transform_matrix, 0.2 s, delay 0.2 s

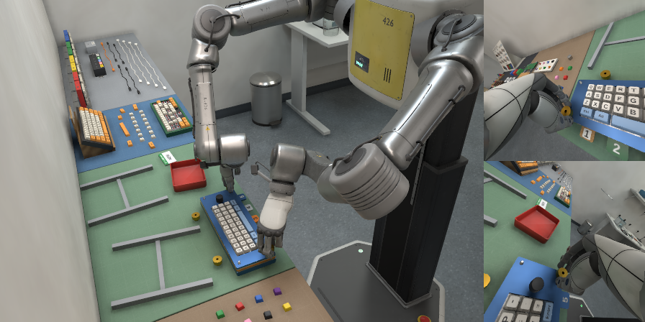R 509 -150 57, 0 -1 -100, -25 -97 1, 17, tips 16 33 134, 26 66 135, 6 67 135, -11 46 60. L 511 136 54, 0 0 -100, -69 -72 0, 17, tips 16 -33 134, 26 -66 135, 7 -66 135, -11 -46 60. Base. Camera 826 829 854, -29 -77 -57, -92 39 -7
right matrix: 0.969 -0.246 -0.001 0.509 -0.246 -0.969 -0.005 -0.150 0.000 0.005 -1.000 0.057; gripper: 0.017; thumb: 0.016 0.033 0.134; index: 0.026 0.066 0.135; middle: 0.006 0.067 0.135; ring: -0.011 0.046 0.060
left matrix: 0.719 -0.695 -0.001 0.511 -0.695 -0.719 0.004 0.136 -0.003 -0.002 -1.000 0.054; gripper: 0.017; thumb: 0.016 -0.033 0.134; index: 0.026 -0.066 0.135; middle: 0.007 -0.066 0.135; ring: -0.011 -0.046 0.060
base: 0.000 0.000 0.000

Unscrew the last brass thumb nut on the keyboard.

right matrix: 0.946 -0.323 -0.003 0.508 -0.323 -0.946 -0.002 -0.149 -0.002 0.003 -1.000 0.062; gripper: 0.020; thumb: 0.016 0.031 0.134; index: 0.027 0.067 0.135; middle: 0.006 0.069 0.136
left matrix: 0.657 -0.754 0.003 0.511 -0.754 -0.657 0.003 0.137 0.000 -0.005 -1.000 0.060; gripper: 0.019; thumb: 0.016 -0.032 0.134; index: 0.027 -0.068 0.135; middle: 0.007 -0.068 0.136
